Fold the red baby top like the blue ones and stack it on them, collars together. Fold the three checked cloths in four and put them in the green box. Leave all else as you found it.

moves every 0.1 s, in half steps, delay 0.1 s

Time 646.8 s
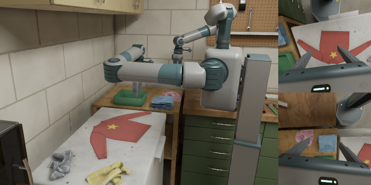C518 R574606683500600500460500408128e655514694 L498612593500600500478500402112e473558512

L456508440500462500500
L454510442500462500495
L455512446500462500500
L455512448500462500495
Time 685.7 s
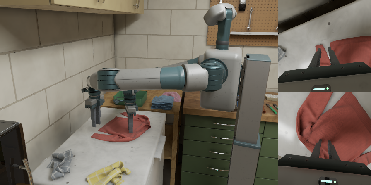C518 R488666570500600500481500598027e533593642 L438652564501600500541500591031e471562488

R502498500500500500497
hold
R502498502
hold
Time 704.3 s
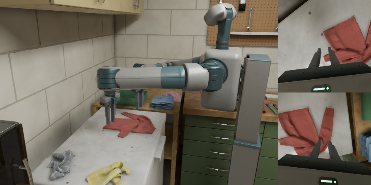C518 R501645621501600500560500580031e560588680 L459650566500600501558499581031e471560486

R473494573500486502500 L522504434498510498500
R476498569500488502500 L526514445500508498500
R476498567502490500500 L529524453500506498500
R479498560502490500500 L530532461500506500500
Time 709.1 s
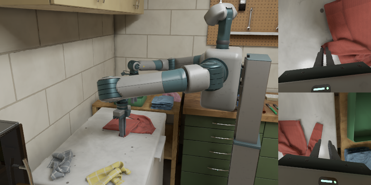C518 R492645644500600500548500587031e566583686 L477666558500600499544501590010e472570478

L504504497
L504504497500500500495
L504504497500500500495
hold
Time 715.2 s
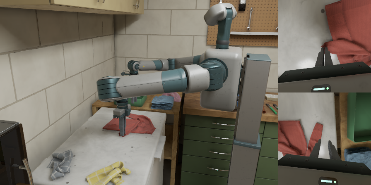C518 R492645644500600500548500587031e566583686 L478664558500600500541500591004e472569478

L506436515500476500500
L507438519500472500500
L510440523500468500500
L511442529500464500500
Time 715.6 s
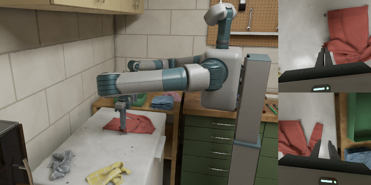C518 R492645644500600500548500587031e566583686 L478654561500600500528500596004e472564478

L513444532500460500500e495468535
L516444536500460500500
L516446538500460500500
L518450540500460500500
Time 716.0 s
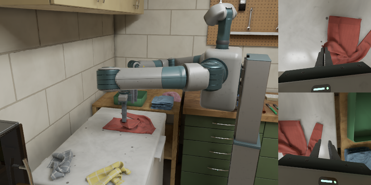C518 R492645644500600500548500587031e566583686 L480645566500600501506499600004e471559483

L517454542500460500500
L514462540500460500500
L514468538500460500500
L509478533500460498500
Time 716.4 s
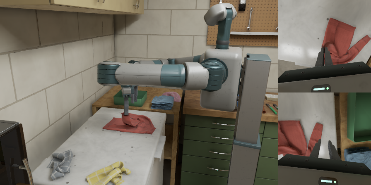C518 R492645644500600500548500588031e566583686 L483637573500600500483500599004e471555490

L507486529498460498500
L502494524498460498500
L497498523498460498500
L491502522497460496500
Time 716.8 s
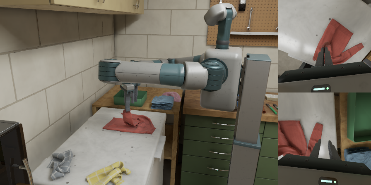C518 R492645644500600500548500588031e566583686 L484634578501600499460501592004e471554496

L487504522497460496500
L483506521497460496500
L481508519497460496500
L476510518497460496500
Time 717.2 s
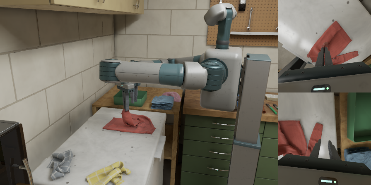C518 R492645644500600500548500588031e566583686 L481635582503600498440503580004e471555500

L475510518497460496500
L472512517496460499500
L472514517496462499500
L474516514495464497500
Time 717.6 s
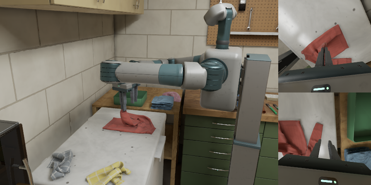C518 R492645644500600500548500588031e566583686 L477637586506600497423507563004e472556503

L472518513495468493500
L467526511494476491500
L463538512494482489500
L461550512492488487500
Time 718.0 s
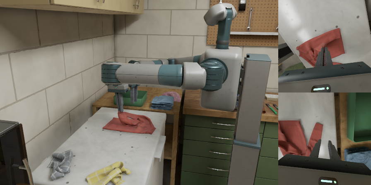C518 R492645644500600500548500588031e566583686 L472640588511599495413512547004e472559508

L459558510492488487500
L459562510492490487500
L459562507492488487500
L462558504489490483500
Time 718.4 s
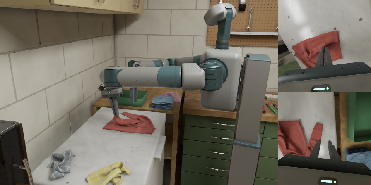C518 R492645644500600500548500588031e566583686 L465650591519598492411521540004e474567515

L470550501489490481500
L478540499489494481500
L486530498492494487500
L493516497495498493500
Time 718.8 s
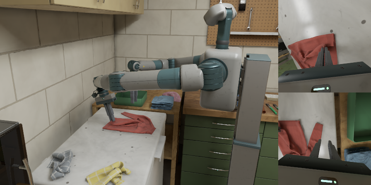C518 R492645644500600500548500588031e566583686 L459659591531594487412534533004e479575527

hold
L501500496500500500500
hold
hold
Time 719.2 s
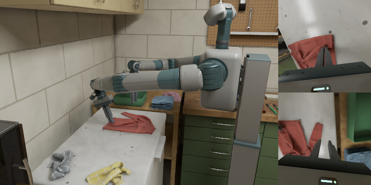C518 R492645644500600500548500588031e566583686 L458661591535593485413538531004e481578532

hold
R508498489
R517498477500498502500
R528498461503498504500
R537500450503498506503
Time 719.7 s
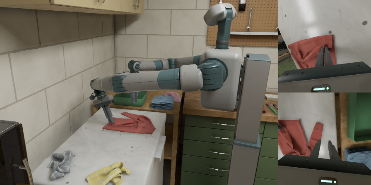C518 R493645643500600500548500588031e566583686 L458662591534593485413537531004e481578532

R543500439503498508500
R546502430503498508503
R543502426503498508500
R539506425503498508500
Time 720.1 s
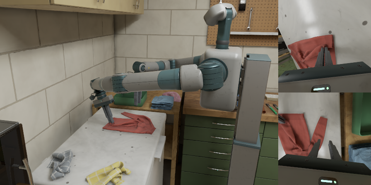C518 R499645634496600502547500588037e567585687 L458662591534593485413537531004e481578532

R533506424503496508500
R527508425503496508503
R516508425503496508500
R510510423503498508500
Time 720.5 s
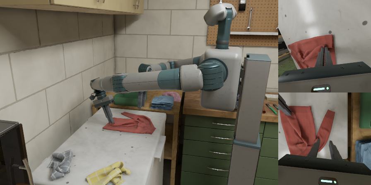C518 R505646621491599504546500589040e564588684 L458662591534593485413537531004e481578532

R503512418503496506500
R500516413502496502500
R498522409500494500500
R496528412500494500500
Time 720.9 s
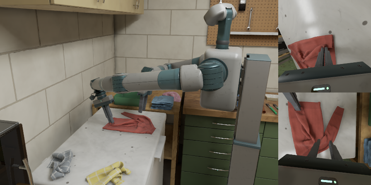C518 R506649608487599506544500590040e557592676 L458662591534593485413537531004e481578532

R497536428500494500500
R498540446e475522459
R499548468500496500500
R502550486
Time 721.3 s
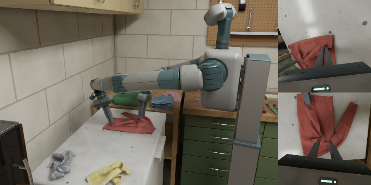C518 R505654595488599506541500591040e550596667 L458662591534593485413537531004e481578532

R501550496
R502540500
R502526500
hold
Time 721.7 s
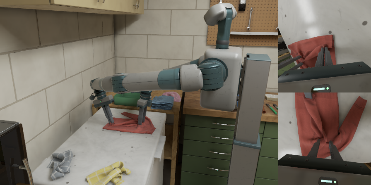C518 R505663593488599506540500592040e551600665 L458662591534593485413537531004e481578532

hold
hold
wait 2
R502498500500500500490
hold
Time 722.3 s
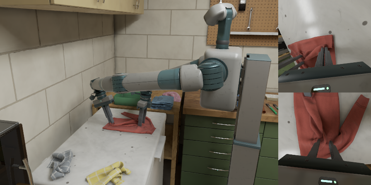C518 R505664593487599505540500592040e552601665 L458662591534593485413537531004e481578532

hold
hold
R502498498500500500490
hold
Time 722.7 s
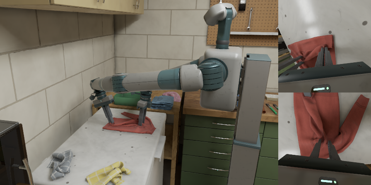C518 R505664593488599505540500592030e552601665 L458662591534593485413537531004e481578532

hold
hold
R502498500500500500490
hold
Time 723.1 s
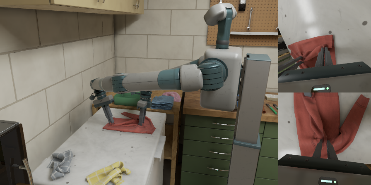C518 R505664593488599505540500592009e552601665 L458662591534593485413537531004e481578532

hold
hold
R502498498500500500495
R502498498500500500495
hold
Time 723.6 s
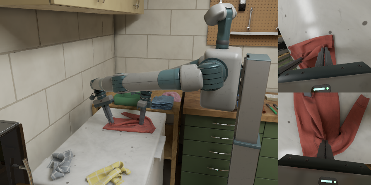C518 R505664593488599505540500592003e552601665 L458662591534593485413537531004e481578532

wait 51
R502492498
R499484494
R498472488
R495464483
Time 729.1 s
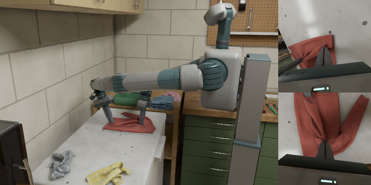C518 R505663593488599505540500592003e551601665 L458662591534593485413537531004e481578532

R494456477
R494454473
R493454467
R490456463
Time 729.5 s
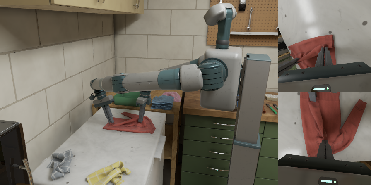C518 R504657590488599505540500592003e548598663 L458662591534593485413537531004e481578532

R488458461e461460470
R489460457e457444468
R487462455
R486466452
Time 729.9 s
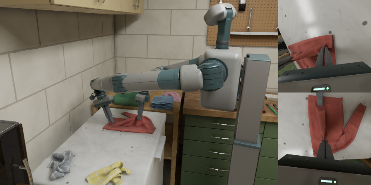C518 R502650584488599505540500592003e542592658 L458662591534593485413537531004e481578532

R486474452500500500500
R484478452
R486482450
R484484448500502502500
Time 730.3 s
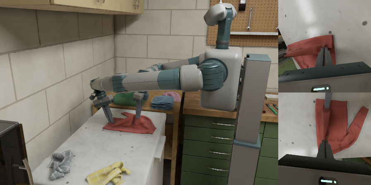C518 R499645576488599505540500592003e536587651 L458662591534593485413537531004e481578532

R484488450
R485490454
R488494463
R491496471
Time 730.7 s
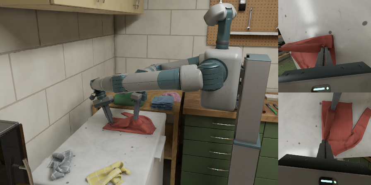C518 R496643567487599506541500591003e531586643 L458662591534593485413537531004e481578532

hold
R501498492
hold
hold
